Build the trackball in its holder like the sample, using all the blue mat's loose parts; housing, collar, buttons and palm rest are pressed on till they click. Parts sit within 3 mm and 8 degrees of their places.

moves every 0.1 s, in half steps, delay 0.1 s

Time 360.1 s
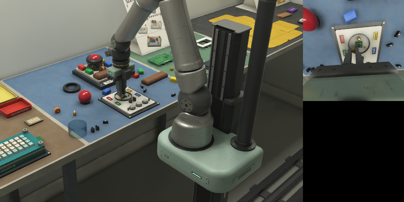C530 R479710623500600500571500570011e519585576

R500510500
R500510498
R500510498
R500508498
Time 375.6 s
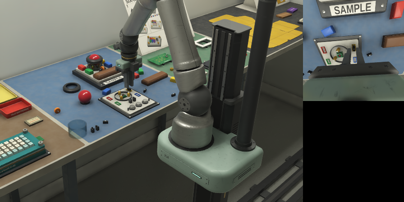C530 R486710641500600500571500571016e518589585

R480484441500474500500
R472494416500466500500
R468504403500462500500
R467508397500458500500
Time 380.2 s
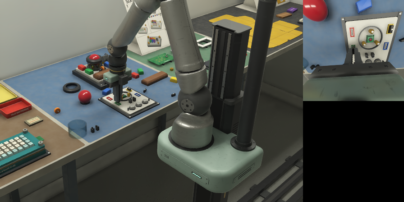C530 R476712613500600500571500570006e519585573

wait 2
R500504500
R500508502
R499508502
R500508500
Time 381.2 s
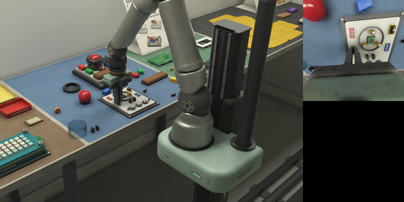C530 R476714613500600500571500571006e518585574

hold
hold
R500500500500500500510
hold
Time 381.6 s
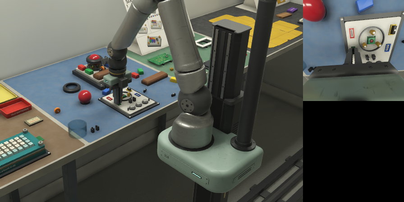C530 R476715613500600500571500571006e517586575

hold
hold
hold
R500494500
R500484500
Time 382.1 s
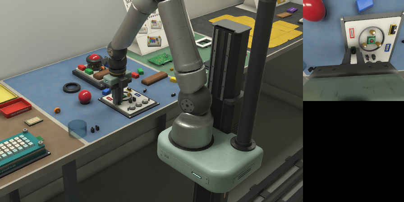C530 R476714613500600500571500571016e517586575

R502476501500502500500
R505470505500506500500
R512472514500516500500
R520480524500526500500
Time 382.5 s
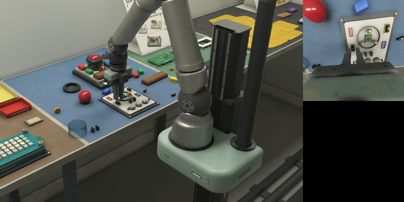C530 R476709614500600500573500568016e521584572

R530488538500538500500
R540496548500550500500
R549502558500560500500
R552502562500566500500
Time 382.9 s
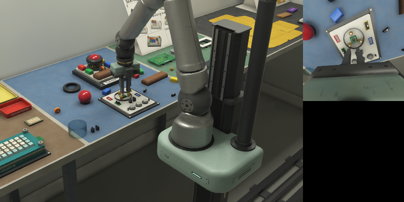C530 R484707623500600500592500540016e523583573

R552500564500568500500e502506526
R552500562500566498500
R549504558500562498500
R543510551500556500500
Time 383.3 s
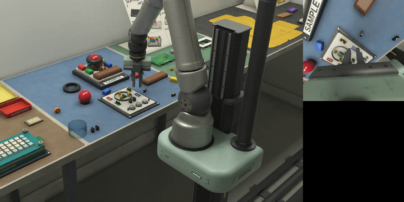C530 R496707637500600499599500490016e523585578

R537518541500544500500
R526520531502530500500
R512518518502518500500
R506514507500508500500
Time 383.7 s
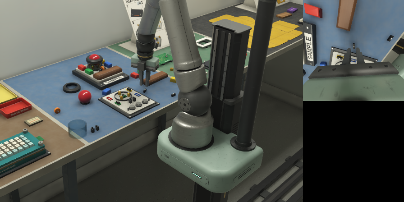C530 R503711645500600500592500460016e520587584

hold
R500502500
hold
hold
R500508500500500500504
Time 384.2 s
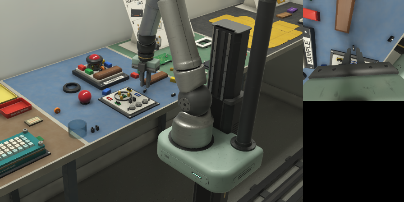C530 R503712646500600500591500459016e519588585

R500518500500498500500
R500522500
R501520498
R500516500
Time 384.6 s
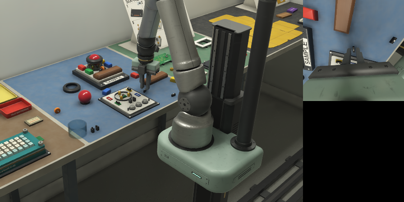C530 R503715646500600500591500460016e518589587

R500510500
hold
hold
hold
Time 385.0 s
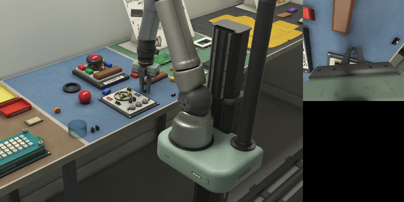C530 R503718646500600500591500459020e517590589

hold
hold
R500500500500500500486
hold
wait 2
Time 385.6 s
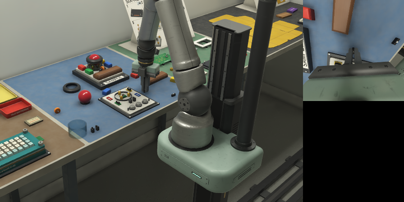C530 R503718646500600500591500459006e517590589

R500496500
R500490500500498500507
R498480499500492500500
R497472495500484500500
R493472489500472500500
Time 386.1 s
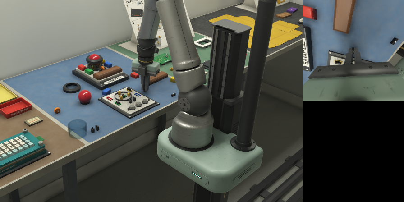C530 R503715646500600500593500462006e518589587

R489476482500458500500
R487484479500446500500
R486494477500438500500
R486500475500436500500
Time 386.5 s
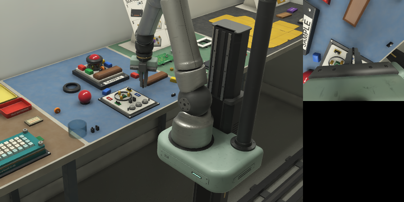C530 R501710642500600500600500492006e522586583

R485504473500434500500
R486504475500434500500
R486504477500438500500
R489504480500448500500
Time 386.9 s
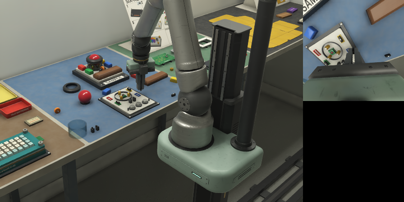C530 R497710636500600500591500542006e524585581

R490506486500460500500
R493504489500474500500
R497502495500486500500
R500502498500494500500
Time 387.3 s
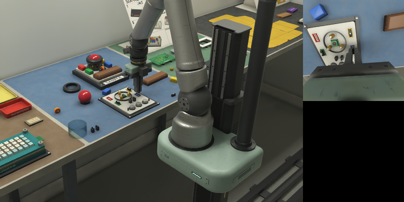C530 R495711633500600500573500568006e524585580

hold
hold
hold
R500504500
R500508498
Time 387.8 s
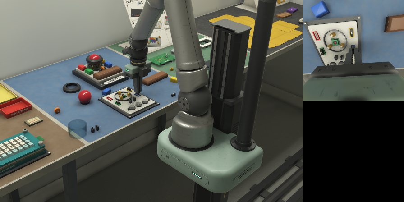C530 R495712633500600500571500570006e524585580

R500508498
R500506500
R500506500
R500506500
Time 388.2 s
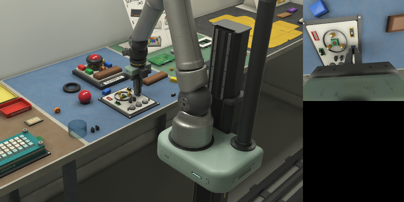C530 R495713632500600500571500570006e523585581

R500506500
R500504500
R500502500
hold
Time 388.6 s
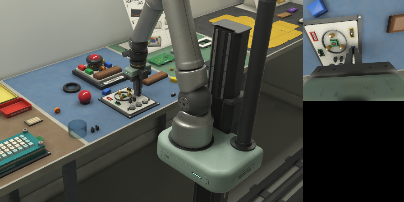C530 R495715632500600500571500570006e523586582

hold
R500500500500500500510
hold
hold
hold
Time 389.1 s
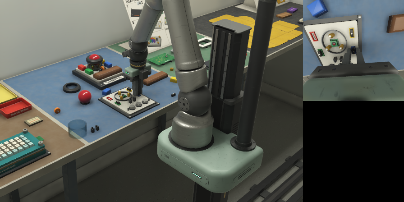C530 R495715632500600500571500570016e523586582

R500496500
R500490500
R500482500500498500500
R502478501500496500500
R511480502500490500500
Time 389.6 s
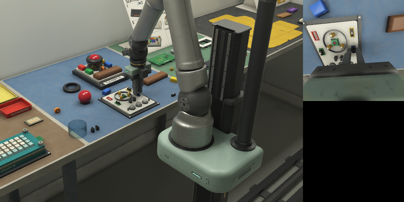C530 R495712632500600500571500570016e524585580

R519486502500480500500
R530494503500468500500
R543500506500454500500
R551502508500444500500
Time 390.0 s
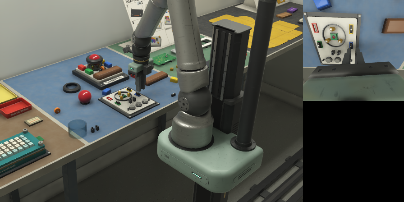C530 R499709633500600500559500580016e528584579

R558504509500438500500
R560506508500434500500e529498508
R562504508500432498500
R562504508500432498500
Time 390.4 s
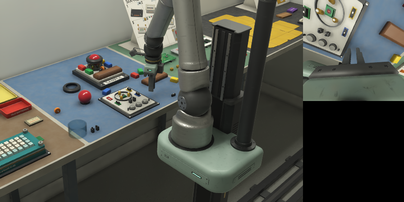C530 R512710635499600500517500599016e533583579

R560506510500432500500
R560506510500434500500
R555504507500440500500
R545504506500450500500
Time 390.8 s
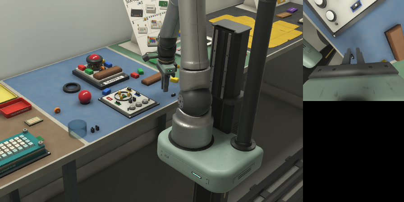C530 R525711637500600500466500594016e538583581

R534504504500462500500
R521502503500474500500
R513502501502486500500
hold
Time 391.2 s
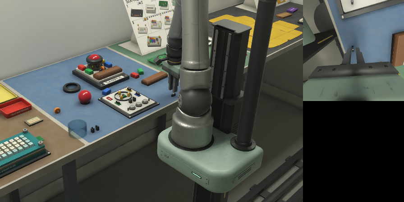C530 R533712638499600499439500579016e541583582

hold
hold
R500508500500500500504
R500516500
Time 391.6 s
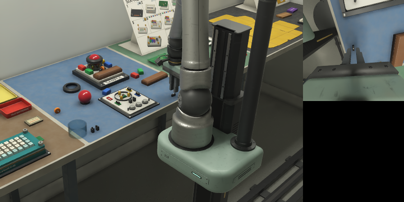C530 R534712638500600500438500578016e541583581

R500522500
R500522500
R500516500
R500508500
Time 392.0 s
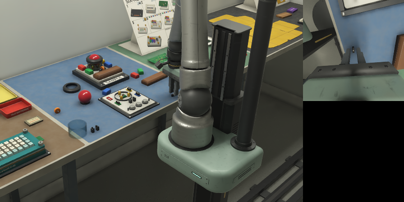C530 R534716638500600500437500578020e540584585

R500504500
hold
hold
hold
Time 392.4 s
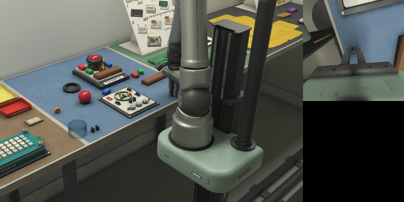C530 R534718638500600500438500578020e540585586

R500500500500500500486
hold
hold
hold
R500496498
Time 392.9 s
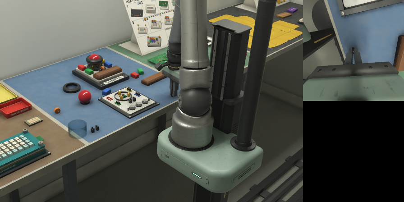C530 R534718638500600500438500578006e540585586

R500488498
R489478498500506500507
R472468494500518500500
R448462488500534500500
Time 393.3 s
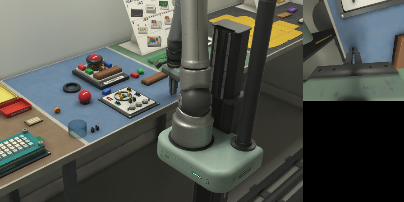C530 R532714637500600500441500580006e540584584

R422462482498548500500
R403470480498558500500
R394482478500566500500
R393490476500568500500
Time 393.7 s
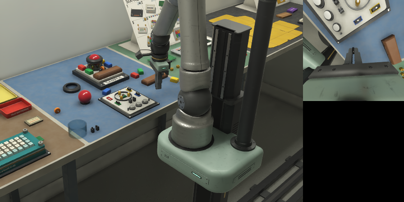C530 R514707633500600500476500597006e537582576

R393496476500568500500
R393500474500568500500e465508510
R393500474499568502500
R396504478499566502500
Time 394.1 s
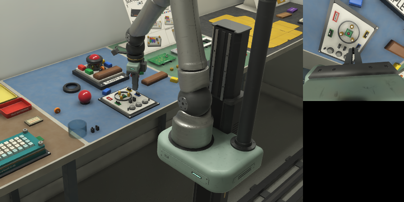C530 R490706628501600500527500596006e529583576

R398510477500564500500
R413516482500554500500
R439520486500540502500
R466522494500524502500
